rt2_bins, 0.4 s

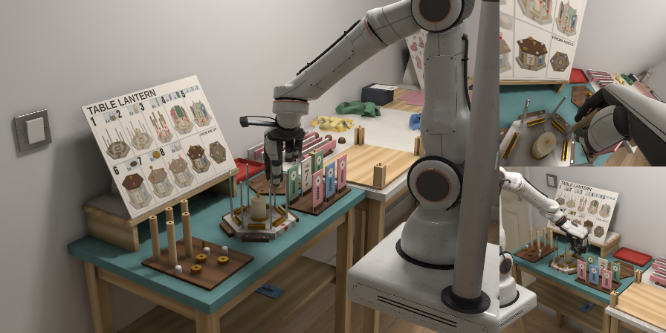R 541 -65 115, 4 -1 -100, 66 -75 4, 9, tips 21 51 176, 35 86 179, 8 77 177, -14 57 87, -30 53 81. Base. Camera -338 1160 720, 58 -73 -35, -79 -61 -3

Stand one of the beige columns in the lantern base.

0 128 129 167 128 128 130 182 129 117 128 127 136 127 129 143 129 128 128 131 128 129 129 128 128 128
